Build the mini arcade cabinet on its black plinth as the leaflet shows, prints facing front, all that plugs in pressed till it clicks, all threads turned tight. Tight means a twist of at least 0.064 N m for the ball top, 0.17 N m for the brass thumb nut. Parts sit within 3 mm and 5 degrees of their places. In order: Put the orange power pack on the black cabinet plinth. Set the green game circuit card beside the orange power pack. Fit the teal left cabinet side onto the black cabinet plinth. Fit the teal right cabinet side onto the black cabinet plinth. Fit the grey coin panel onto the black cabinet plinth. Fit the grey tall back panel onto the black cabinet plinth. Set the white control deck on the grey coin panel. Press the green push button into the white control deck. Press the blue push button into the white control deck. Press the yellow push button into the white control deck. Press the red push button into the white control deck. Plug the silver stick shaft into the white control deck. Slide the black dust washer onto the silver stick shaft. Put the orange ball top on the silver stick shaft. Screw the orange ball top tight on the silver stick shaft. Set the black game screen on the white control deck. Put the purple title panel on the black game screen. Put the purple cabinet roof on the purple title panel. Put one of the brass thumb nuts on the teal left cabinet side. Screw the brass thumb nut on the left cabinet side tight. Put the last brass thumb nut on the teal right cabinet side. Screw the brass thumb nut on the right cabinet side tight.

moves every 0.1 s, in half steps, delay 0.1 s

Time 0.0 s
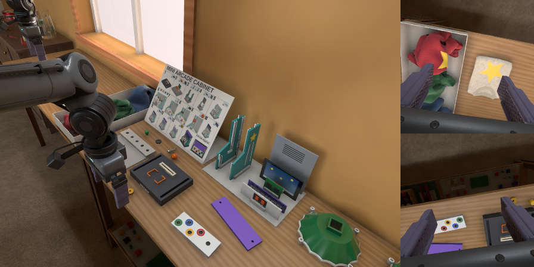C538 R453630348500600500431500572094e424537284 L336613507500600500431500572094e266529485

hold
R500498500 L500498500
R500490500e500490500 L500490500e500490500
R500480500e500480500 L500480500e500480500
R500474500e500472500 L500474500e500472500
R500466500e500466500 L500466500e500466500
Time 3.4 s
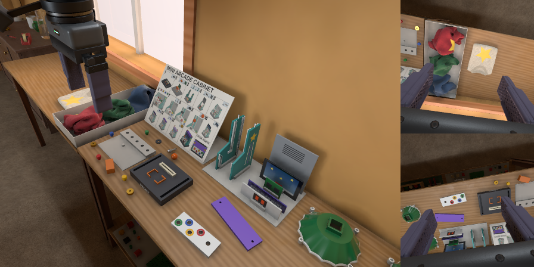C538 R453566348500600500431500572094e424473283 L336549507500600500431500572094e266465485

hold
hold
hold
B501498500
B506494500
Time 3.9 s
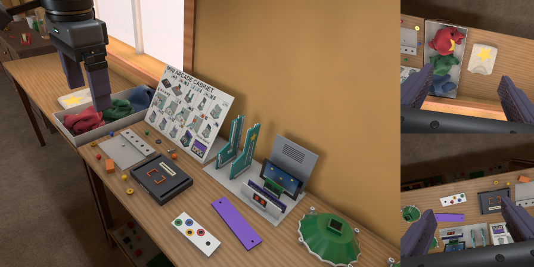C538 R453566348500600500431500572094e424473283 L336548507500600500431500572094e266464485

B512487500
B519480500
B525474500
B530469500
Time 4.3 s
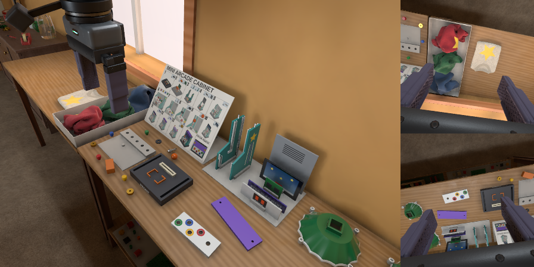C538 R462566348500600500431500572094e432473283 L346548507500600500431500572094e273464484

B535464501
B539459501
B541455500
B543453500
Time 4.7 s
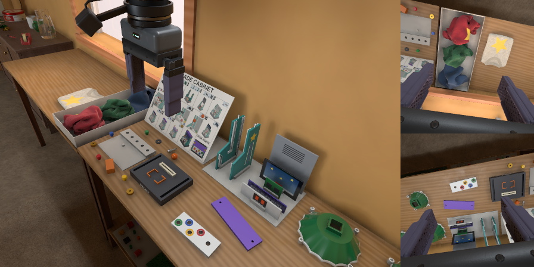C538 R485565347500600500431500572094e454473282 L369548506500600500431500572094e295464483

B545452500
B546452500
B546452500
B545453501
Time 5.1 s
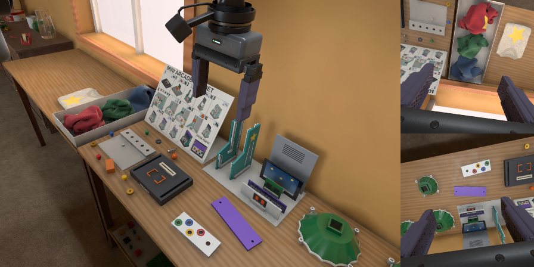C538 R515565345500600500431500572094e483473281 L399548504500600500431500572094e325464482

B543456501
B539459500
B535463500
B531467500
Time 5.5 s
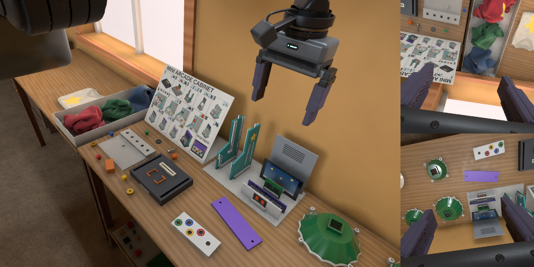C538 R542565345500600500430500572094e511473280 L426548503500600500430500572094e352464481

B526472500
B520478500
B514485500
B508492500
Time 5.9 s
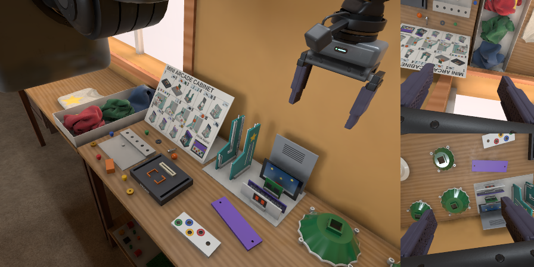C538 R557565344500600500430500572094e529473279 L440548503500600500430500572094e370464480

hold
R498500501
hold
hold
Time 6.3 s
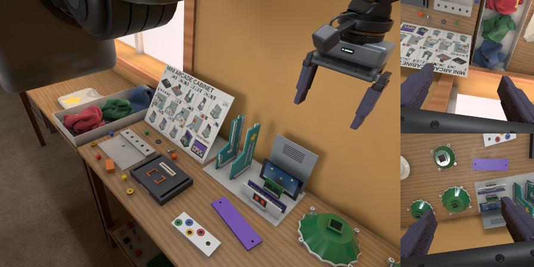C538 R560565344500600500430500572094e532473279 L443548503500600500430500572094e373464480

hold
L498500501
L493502504
L483504512502500499500
L472504519
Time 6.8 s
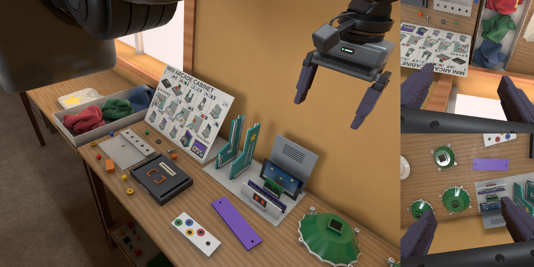C538 R560565344500600500430500572094e531473279 L442548503500600500430500572094e372464480

L463508522502500499500e471506494
L458512526504500499500e462508493
L448516527504500499500e456516493
L441522527504502499500e450522493
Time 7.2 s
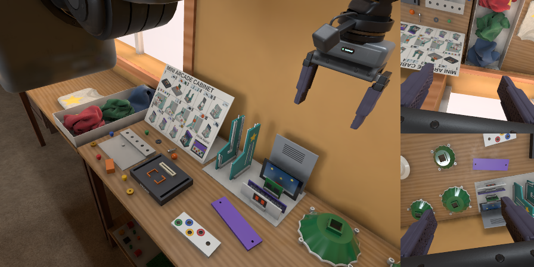C538 R560565344500600500430500572094e532473279 L433551509501600502430499572094e366466479

L436530524503504497500e446528494
L433536521501506497500e443534493
L433546514499508498500e446542494
L437556507499510498500e446550496
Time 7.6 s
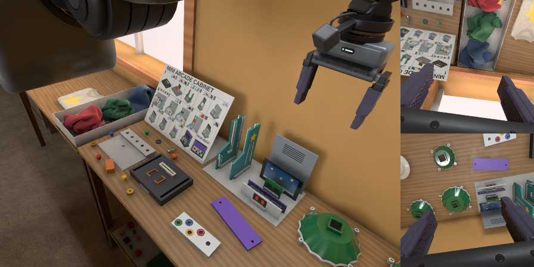C538 R560565344500600500430500572094e532473279 L418558514503600504433500574094e353473477

L443564499497512499500
L452572488495516497500
L464578478495522497500e458570500
L476584470495526497500e466578504
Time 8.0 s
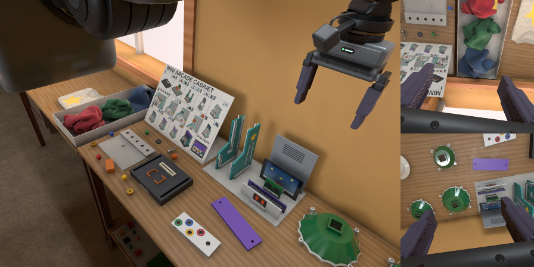C538 R560565344500600500430500572094e532473279 L407573512506600500442503582094e341486477

L490588461492530496500e475580508
L506588452492536496500e485582511
L520584443494540495500e500582515
L533580439494544495500e508582520
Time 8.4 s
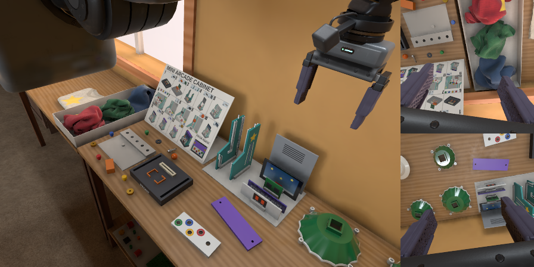C538 R559565344500600500430500572094e532472279 L406593503508599493465509593094e336503478

L541572437496548495500e522576523
L549566435498552494500e527570525
L551558434498554494500e537566526
L554548437501556496500e544554528
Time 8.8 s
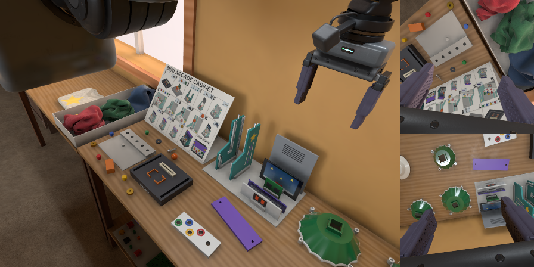C538 R560565344500600500430500572094e532472279 L416609488509599487504513599094e340521483

L551540440503558495500e551544528
L547532443505558496500e555538527
L540528448508556498500e554532525
L536522455508552498500e553522523
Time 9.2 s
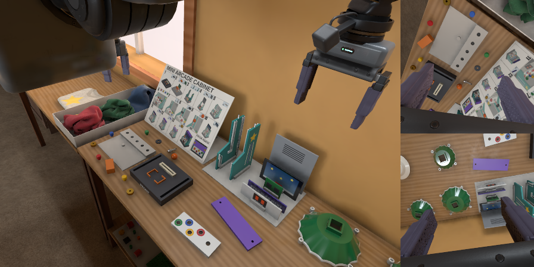C538 R560565344500600500430500572094e531472279 L427617475506599487547509588094e351531489

L530516461508550498500e555514521
L526512469508548500500e555506521
L521510474509544501500e550502520
L517508480508540500500e544500514
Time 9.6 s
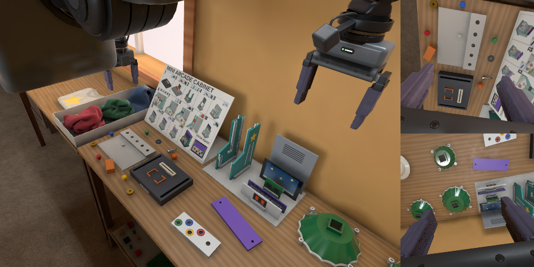C538 R560565344500600500430500572094e531473279 L433620468503600491574504567094e363535494

L512506486508534500500e537496511
L507504489509528501500e533496511
L506502494507522502500e528498508
L505502496504516501500e518496505
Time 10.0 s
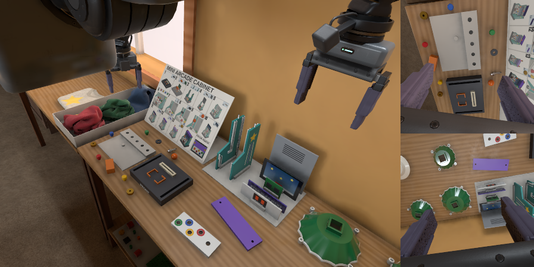C538 R560565344500600500430500572094e531473279 L436622464500600498590501543094e372535497

L502502499504512501500
L501500497
hold
hold
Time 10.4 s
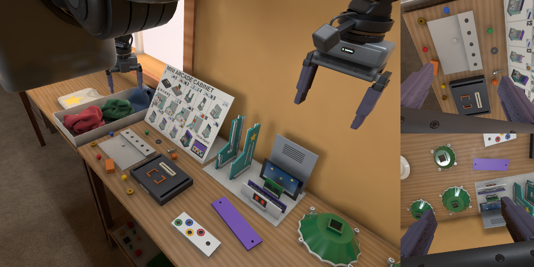C538 R560565344500600500430500572094e532472279 L436622464500600500593500536094e376534498

hold
hold
R504502499502500499500
R508508498504498501500
R513516496507498502500
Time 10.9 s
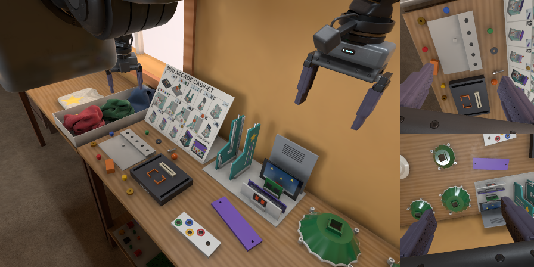C538 R560566344500600501430499572094e532473279 L436622464500600500593500536094e376534498

R520522496509496501500e506536477
R524530495511494503500e510552472
R525540494513492502500e509560468
R524552497515490502500e510568472
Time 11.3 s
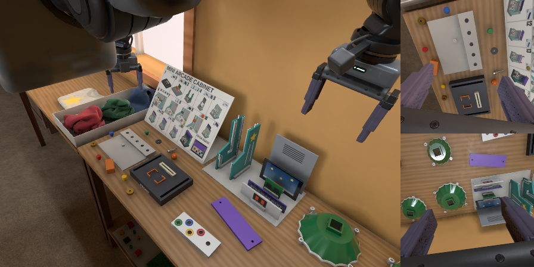C538 R564570343498600508428493569094e533481274 L436622464500600500593500536094e376534498

R523564501516488503500e516580478
R519574509516484503500e518586484
R514584517513478502500e523594493
R506592527511472501500e528598502
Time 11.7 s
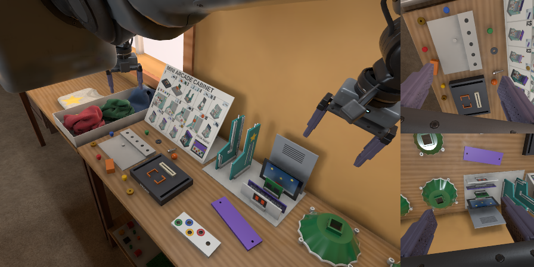C538 R569584343494598519422483560094e536498269 L437622464500600500593500536094e376534498

R498598540511468501500e531596518
R490604549508464500500e530596530
R482604556506458498500e533590544
R478596565505454496500e535578558
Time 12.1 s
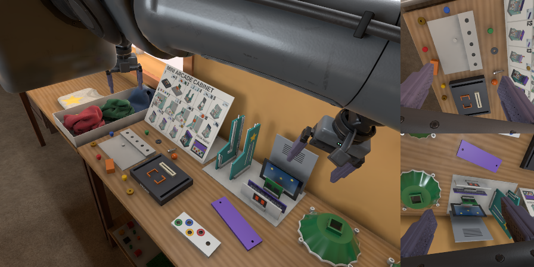C538 R569607351487596525410478537094e543520273 L436622464500600500593500536094e376534498

R476590570502450493500e537568570
R471586568500446492500e535560579
R475574567496444489500e532546584
R479564561494446487500e529534587 L500500500
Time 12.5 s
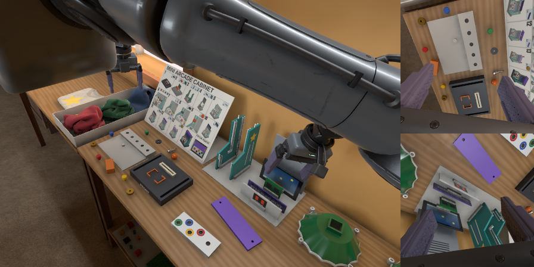C538 R563629369482596519402482494094e551536288 L436622464500600500593500536094e376535498

R486552557493446485500e524524585
R492542549493448483500e521514579
R500534540493454483500e517506574
R506526534493458483500e512504565
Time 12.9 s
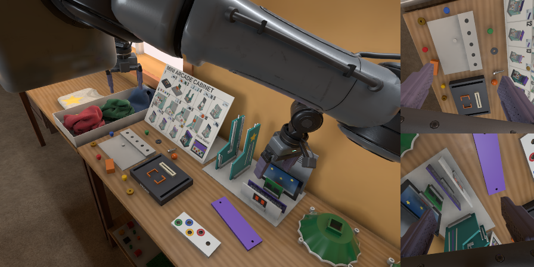C538 R560640381487599507411492455094e557542308 L436622464500600500593500536094e376534498

R508518527491464486500e510498558
R508512520493472490500e509492548
R509506516495478491500
R505502511496486493500
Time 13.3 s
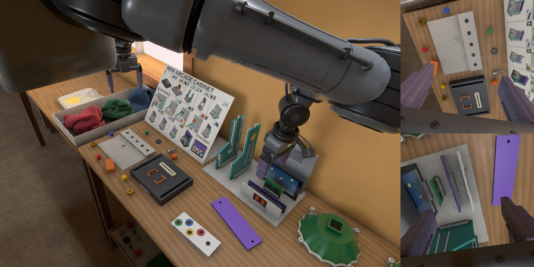C538 R562644386496600500425497434094e559542321 L436622464500600500593500536094e376534498

R501502504
hold
hold
hold
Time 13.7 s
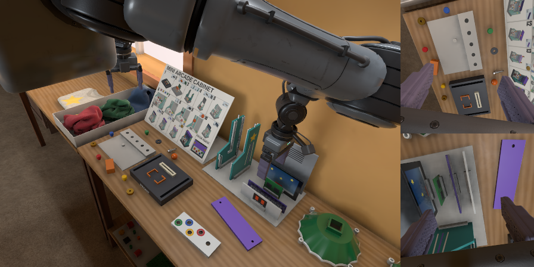C538 R563645387499600498428498431094e559542324 L436622464500600500593500536094e376534498

hold
L490514476500500500460e505500503
L481532452500500500460e511512501
L477554438500500500460
L474570431
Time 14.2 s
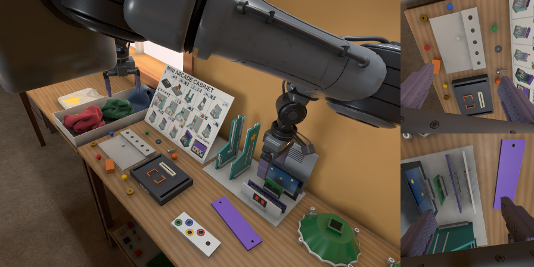C538 R563644387498600498427498431094e559542323 L434626459500600500593500536094e377536498

L471578427499500498464
L471582427
L472584431
L475586434500502500500e509560476
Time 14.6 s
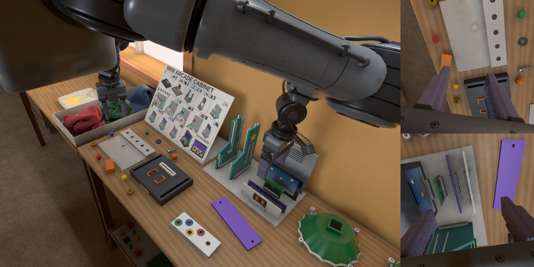C538 R562645387498600498427498431094e559542323 L428643443500600500593500536044e380549494

L475590441e506556473
L478594450e501552470
L484594463e502546472
L492590473e507540475
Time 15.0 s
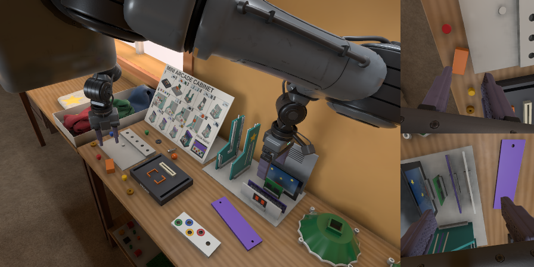C538 R563644387499600498427498431094e559542323 L423663430500600500594500535044e382562488

L496572487e509528481
L498552494
R501500502 L500528500
hold
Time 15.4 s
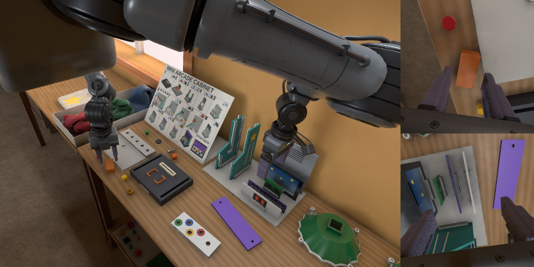C538 R563644387499600498427498431094e559542323 L421679426500600500594500535044e384569483

hold
hold
L502514499
L502528499
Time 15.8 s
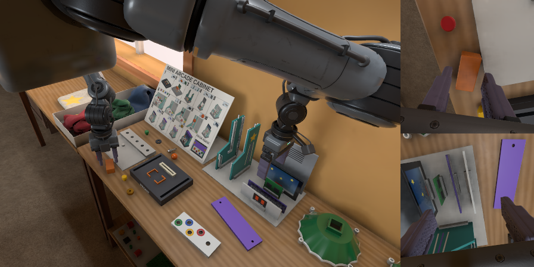C538 R563644387498600498427498431094e559542324 L421681426500600500594500535044e384570482

L502528499498502501500
L500522500
R500500500 L501514502
hold
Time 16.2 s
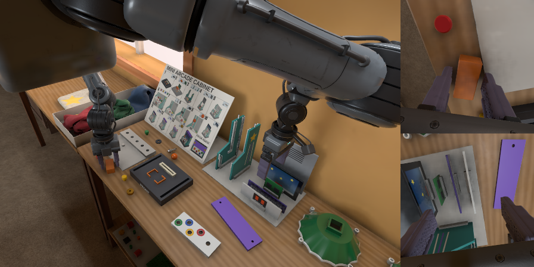C538 R563644387499600498427498431094e559542324 L422687426500600499594500535044e386572481

L500500500
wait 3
L500500500500500500460
L500500500500500500460
L500500500500500500460
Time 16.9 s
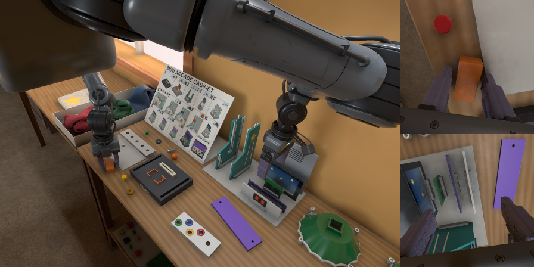C538 R563644387498600498427498431094e559542324 L421687426500600499594500535044e386572481

L500500500500500500463
hold
hold
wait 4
L502480499500498500500
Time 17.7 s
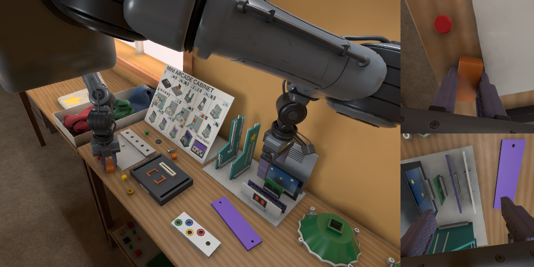C538 R563644387498600498427498431094e559542324 L421687426500600499594500535029e386572481

L508458498500496500500
L527448492502492499500
L549446483500488500500e527504500
L573456473500482500500e553520488
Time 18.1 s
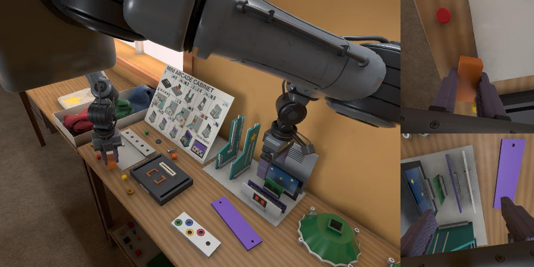C538 R563645387498600498427498431094e559542324 L425678424500600500592500539029e385571482

L589468470500476500500e569534472
L596480466500474500500e576536462
L596488466500474500500e579534457
L596492466500474500500e577530453
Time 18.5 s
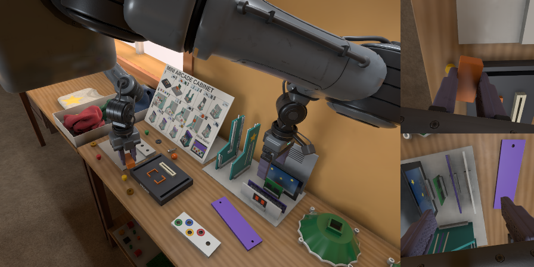C538 R563644387499600498427498431094e559542323 L445672417501600500584500555029e399576477

L594494466500476500500e575524452
L585502469500482500500e567516454
L570512476500486500500
L541522485
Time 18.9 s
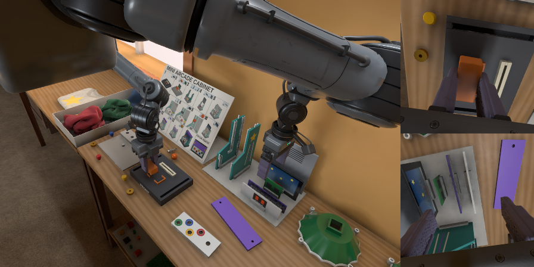C538 R563644387499600498427498431094e559542323 L465672410500600500574500568029e416582466

L515526495
L502518499
hold
hold
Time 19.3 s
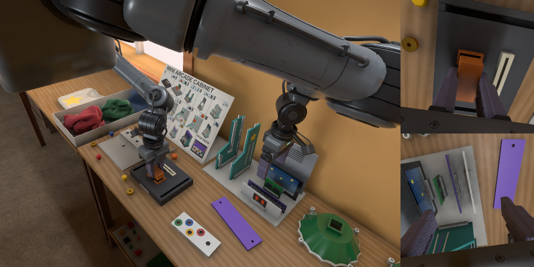C538 R563644387498600498427498431094e559542324 L469676409501600500572500569029e420583462

hold
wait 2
L500500500500498500500
L501502502
L499506503
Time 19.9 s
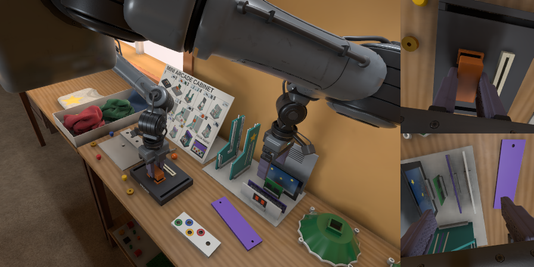C538 R563644387498600498427498431094e559542323 L469676409501600500572500570029e419583462

L498508501
L500508500
L502510499
L500510500
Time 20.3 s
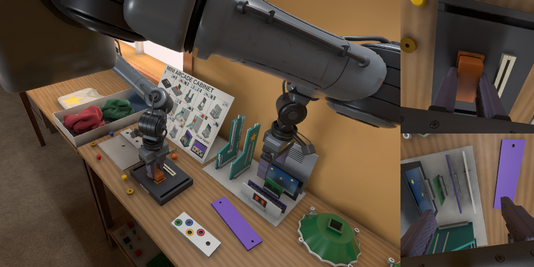C538 R563644387498600498427498431094e559542323 L469678409501600500572500570029e419584462

L498510501
L498514501
L498516501
L498518501
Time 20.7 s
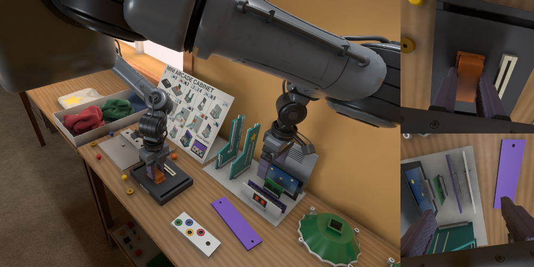C538 R563644387498600498427498431094e559542324 L469679409501600499572500570029e419584461

L498522501
L498524501
L498526501
L498528501
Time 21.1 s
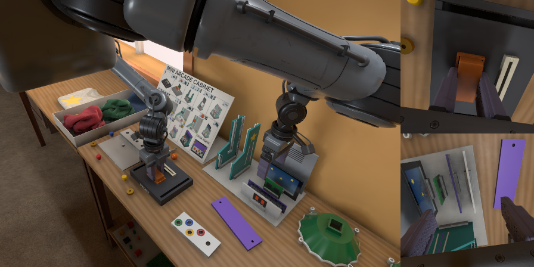C538 R563645387498600498427498431094e559542324 L469680409501600499572500570029e419584461

L499500498
hold
hold
hold
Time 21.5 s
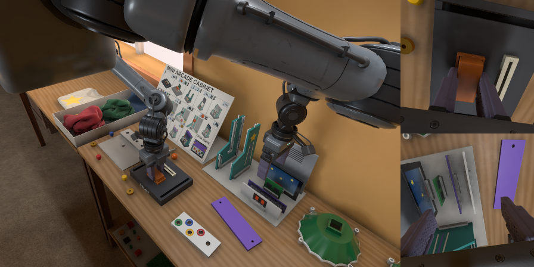C538 R563645387498600498427498431094e559542323 L469680409501600499572500570029e419584461

L500500500
hold
L498500501500500500510
L498500501500500500509
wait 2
